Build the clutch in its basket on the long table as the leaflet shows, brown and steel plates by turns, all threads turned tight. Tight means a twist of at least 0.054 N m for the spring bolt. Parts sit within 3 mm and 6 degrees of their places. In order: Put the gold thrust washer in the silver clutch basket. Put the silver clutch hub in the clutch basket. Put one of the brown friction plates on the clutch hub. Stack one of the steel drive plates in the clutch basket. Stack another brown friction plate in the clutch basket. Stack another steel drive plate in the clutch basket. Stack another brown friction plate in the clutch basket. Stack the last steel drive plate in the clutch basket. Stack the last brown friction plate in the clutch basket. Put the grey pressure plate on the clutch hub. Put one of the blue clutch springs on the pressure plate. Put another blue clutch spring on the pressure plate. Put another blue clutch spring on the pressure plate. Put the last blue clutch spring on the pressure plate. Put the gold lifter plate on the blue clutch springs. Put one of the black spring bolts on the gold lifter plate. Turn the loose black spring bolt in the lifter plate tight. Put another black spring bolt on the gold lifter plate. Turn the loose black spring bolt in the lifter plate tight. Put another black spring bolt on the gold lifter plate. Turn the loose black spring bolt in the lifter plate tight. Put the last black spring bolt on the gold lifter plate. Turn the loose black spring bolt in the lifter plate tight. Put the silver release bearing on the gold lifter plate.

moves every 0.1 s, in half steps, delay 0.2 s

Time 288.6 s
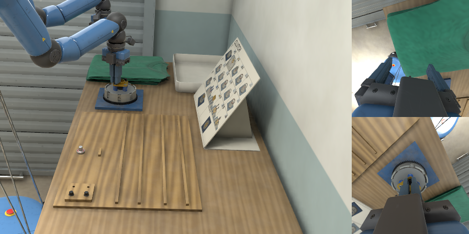C527 R456670655500600500409500541009e408621592 L433661734500600500594500465094e373621684

R500500498
hold
R500500500500476500500
R500498500500430500500
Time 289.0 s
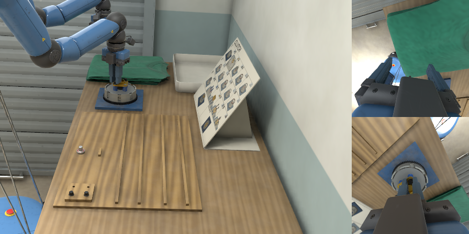C527 R456670655500600500408500539015e408621592 L433661734500600500594500465094e373621684

R500498500500400500500
R500500500500392500500
R498500500500392500500
R498498500500392500500
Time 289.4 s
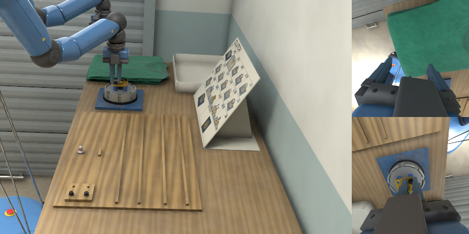C527 R456670655500600500406500466015e408621592 L433661734500600500594500465094e373621684

R500498500500390500500
R500500500500390500500
R500500500500392500500
R500500498500392500500
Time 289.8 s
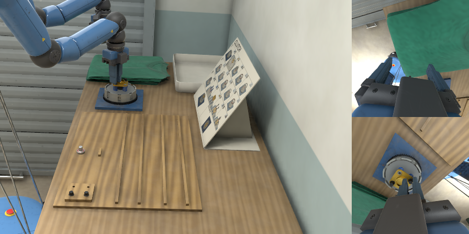C527 R456670655500600500462500407015e408621592 L433661734500600500594500465094e373621684

R500500498500392500500
R500500500500390500500
R500498500500390500500
R500498500500392500500
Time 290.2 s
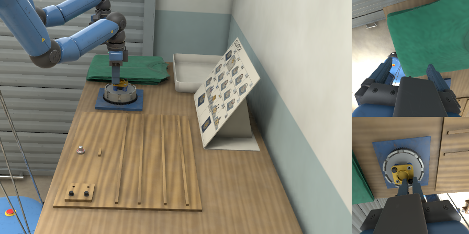C527 R456670655500600500544500410015e408622592 L433661734500600500594500465094e373621684

R498500500500392500500
R498500500498390500500
R500500500498390500500
R500498500500392500500
